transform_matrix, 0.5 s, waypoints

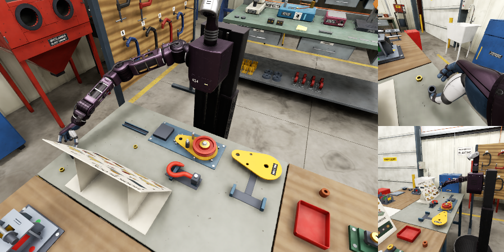R 689 -376 58, 45 41 -79, 67 -74 0, 39, tips 12 14 105, 20 65 105, 5 65 106, -8 34 55, -18 33 50. Base. Camera 890 393 787, -61 -36 -71, -53 85 2
matrix: 0.591 0.668 0.452 0.689 0.526 -0.744 0.411 -0.376 0.611 -0.005 -0.791 0.058; gripper: 0.039; thumb: 0.012 0.014 0.105; index: 0.020 0.065 0.105; middle: 0.005 0.065 0.106; ring: -0.008 0.034 0.055; little: -0.018 0.033 0.050
base: 0.000 0.000 0.000

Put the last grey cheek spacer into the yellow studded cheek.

matrix: 0.594 0.662 0.457 0.701 0.521 -0.750 0.408 -0.364 0.613 -0.005 -0.790 0.032; middle: 0.005 0.064 0.106; little: -0.018 0.033 0.049
